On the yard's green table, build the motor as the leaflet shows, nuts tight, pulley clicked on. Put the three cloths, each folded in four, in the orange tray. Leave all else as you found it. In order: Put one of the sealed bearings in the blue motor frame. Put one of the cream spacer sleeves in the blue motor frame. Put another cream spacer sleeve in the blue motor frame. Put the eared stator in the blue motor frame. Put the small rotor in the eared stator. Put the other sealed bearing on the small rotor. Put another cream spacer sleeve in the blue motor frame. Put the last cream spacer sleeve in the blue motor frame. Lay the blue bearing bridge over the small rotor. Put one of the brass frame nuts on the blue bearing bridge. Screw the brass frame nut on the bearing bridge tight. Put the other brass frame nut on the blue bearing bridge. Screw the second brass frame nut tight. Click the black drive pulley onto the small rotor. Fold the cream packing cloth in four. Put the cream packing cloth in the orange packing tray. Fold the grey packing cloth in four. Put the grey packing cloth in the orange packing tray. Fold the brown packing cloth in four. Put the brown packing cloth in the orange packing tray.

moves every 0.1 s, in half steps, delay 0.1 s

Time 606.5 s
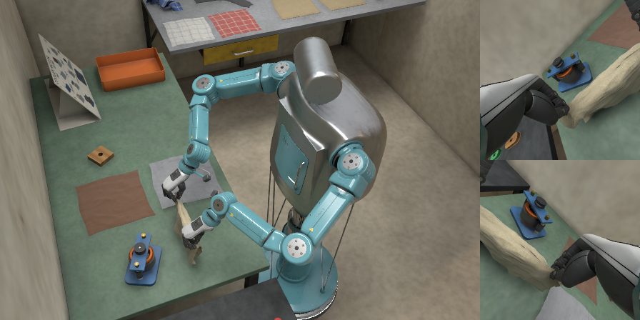C547 R451847521500600500408500461000t516535624i521547625m504545623e477783603 L472847473500600500592500539000t514457622i521454624m504453626e554800439

R528532513 L529532511e519512495
R530532513 L530532513502500500500e519514497
R530530513 L530530513
R532528513 L532528513
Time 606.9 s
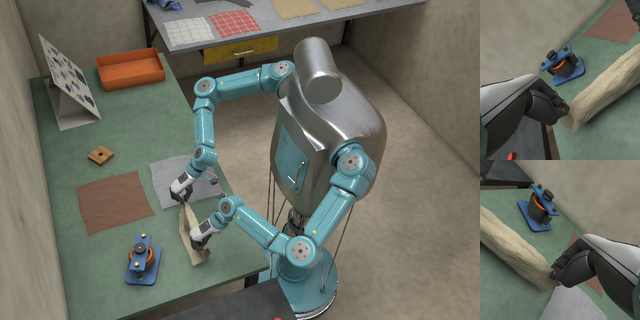C547 R457853524500600500408500461000t516535624i521547625m504545623e479785605 L477853475500600500592500539000t514457622i521454624m504453626e557802438

R532528513 L532528513
R532528513e507514505 L532528513
R532528513e507512505 L532528513
R532526513500502500500e507516505 L532528513
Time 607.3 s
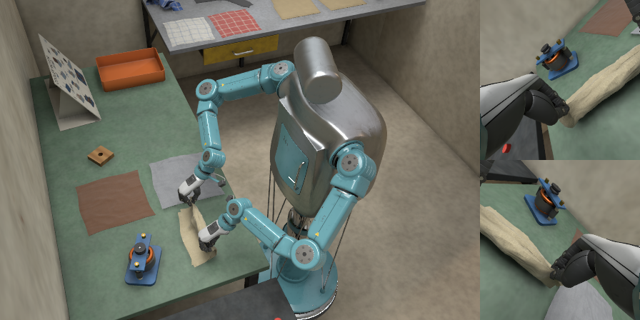C547 R464859527500600500408500461000t516535624i521547625m504545623e480789607 L484859478500600500592500539000t514457622i521454624m504453626e561805438

R534526514e509518507 L534526514
R536524514 L536524514
R536522514 L534522514
R536524514 L536522516
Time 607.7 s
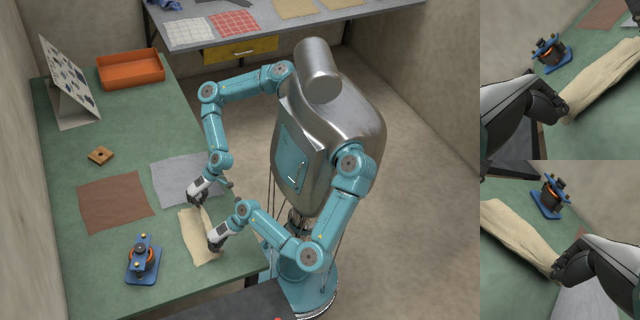C547 R472865530500600500408500462000t516535624i521547625m504545623e483794609 L493865481500600500592500539000t514457622i521454624m504453626e567809438

R536522514 L536522514
R536520514 L536520514
R534516514 L534518514
R530514513e505508505 L530514513e512506500
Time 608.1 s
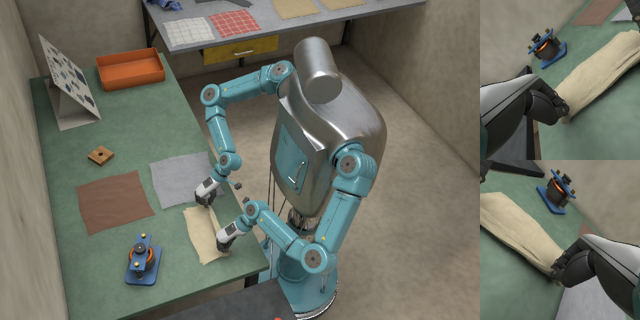C547 R479869533500600500408500462000t516535624i521547625m504545623e485797610 L499869484500600501592500539000t514457622i521454624m504453626e571811439

R525512510 L525512510
R519508507 L519508507
R515508506 L515506506
R509506506 L511504506
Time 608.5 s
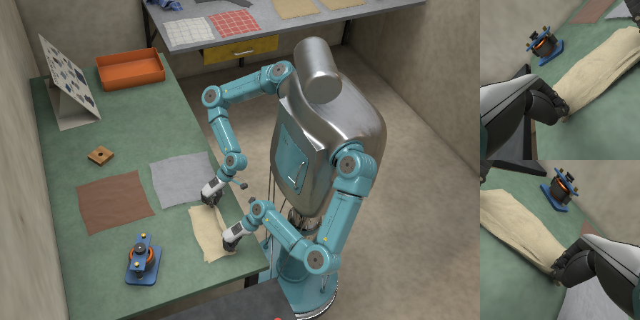C547 R484871535500600500408500462000t516535624i521547625m504545623e486799611 L505871486500600500592500539000t514457622i521454624m504453626e574813439

R506502503 L506504503
hold
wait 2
R502502500t506543475i496473483m501490493 L502500500t507464477i496526483m502514490
R506502503t502522490i499494495m500506499 L506500501t503485492i499506496m501497497
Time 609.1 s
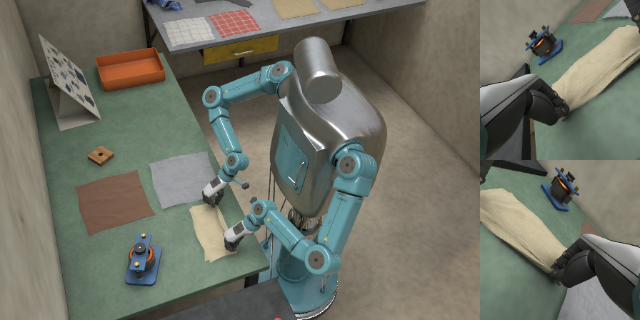C547 R485871535500600500408500462000t516535624i521547625m504545623e487799611 L505871487500600501592500539000t514457622i521454624m504453626e574813439

R508500503t500493500i500520501m500523502 L508500503t501514501i501479502m500479499
R506500503t500481501i500526501m500527502 L506500503t501527503i501473502m500475501
R506500503t500475502i499529500m500523502 L506500503i500477501m500480501
R506500503t500484501i499516500m500514500 L506500503i498483499m500487500
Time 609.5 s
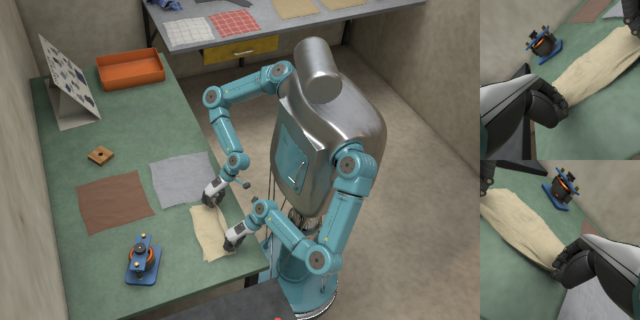C547 R486871536500600500408500462026t515526624i522567626m504568625e487800612 L507871487500600500592500539025t515473624i523433626m504432626e575814439

R506500503i500506500m500506500 L508500503t500506500i499493499
R506500501t499500500i500499500m500502500 L508500503
R506498501t500501500 L508500501
R508496501i500499500 L506498501
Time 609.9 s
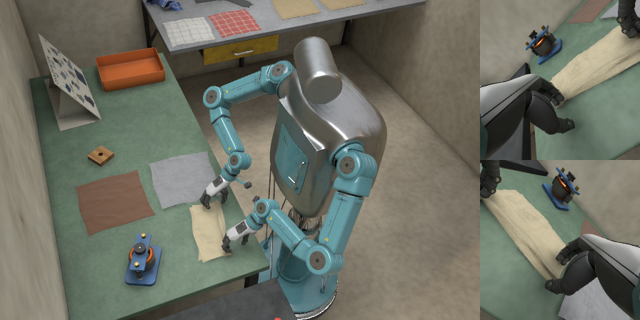C547 R487871536500600500408500462046t515516624i521578625m504577625e487800612 L508871488500600500592500539045t515483624i521423625m504424625e575814439

R506494503 L506496503
R506492503 L504492503
R504486503 L504486501
R502480500 L502480500
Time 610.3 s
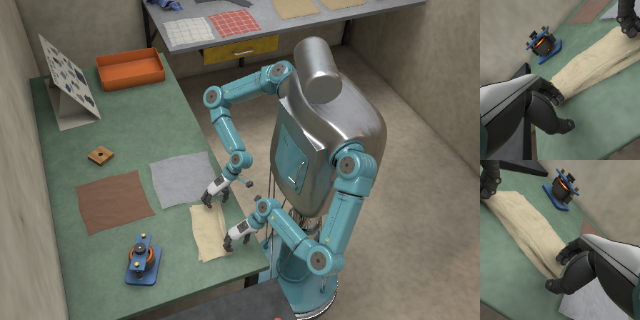C547 R489870537500600500408500462045t515517624i521577625m504577625e487800612 L509870488500600501592500539045t515483624i521423625m504423625e576814439

R500472500 L500472502
R500466500e488482500 L500466500e489490492
R500462500 L500460500e487488492
R500462500 L500460500e489488494
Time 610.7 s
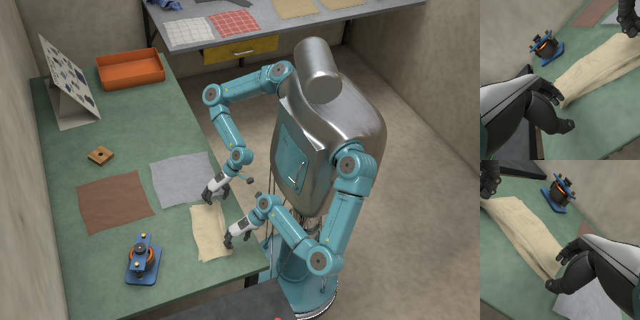C547 R489864537500600500408500462045t515517624i521577625m504577625e486798613 L510865489500600501592500539045t515483624i521423625m504423625e575813437

R500464500 L500464500e490490496
R500470500 L500472500
R500484500 L500484500
hold
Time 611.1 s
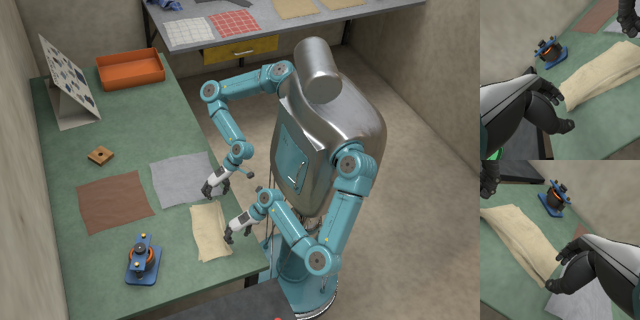C547 R489857537500600500408500462045t515517624i521577625m504577625e484795613 L510857489500600501592500539045t515483624i521423625m504423625e573811436

hold
L500500500
Rt500497500i500502500m500502500 Lt500502500i500498500m500497500
R500500498500496500500 L496500499500502500500
R501500496500494500500i500502500 L492500499500506500500t500502500i500498500
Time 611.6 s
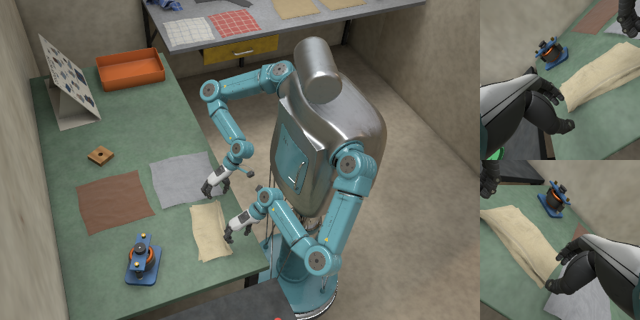C547 R489856537500600500408500461047t515516624i521578625m504578625e484794613 L509856488500600500592500538047t515484624i521422625m504422625e573810436

R499500494500490500500 L488500496500512500500
R499502492500488500500 L485500496500516500500
R500502490500484500500 L481500495500520500500
R498502486500480500500 L477500494500524500500
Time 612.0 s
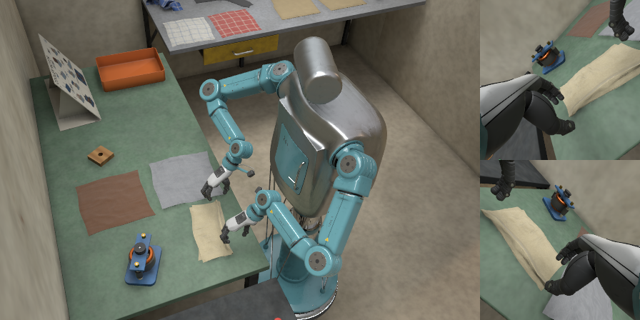C547 R489857535500600500412500453049t515514624i521579625m504579625e483793614 L506856488500600500596500528049t515485624i521421625m504420625e573808434

R499502484500476500500 L471500493500530500500
R501502484500474500500 L469502491500534500500
R501502484500472500500 L467502493500534500500
R501504484500472500500 L467502493500534500500e486470484
